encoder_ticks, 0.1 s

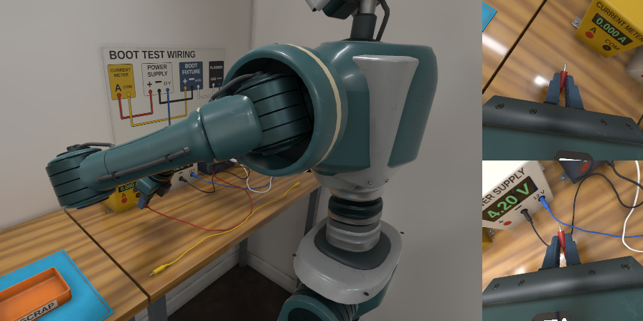R joints 32 10 -43 97 3 -100 -118, 518 -105 929, 46 -19 -87, -37 -93 1, 11. L joints 63 37 -89 100 35 -78 -87, 519 173 904, 48 16 -86, 35 -94 2, 10. Torso joints 492. Base. Camera -171 549 1359, 59 -71 -39, -75 -66 4
2411,2166,1556,3146,2077,913,704,11,2763,2467,1035,3189,2443,1165,1054,10,492,0,0,2048

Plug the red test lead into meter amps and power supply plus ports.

2436,2124,1493,3043,2087,1030,651,0,2761,2479,1008,3155,2427,1276,942,0,492,0,0,2048
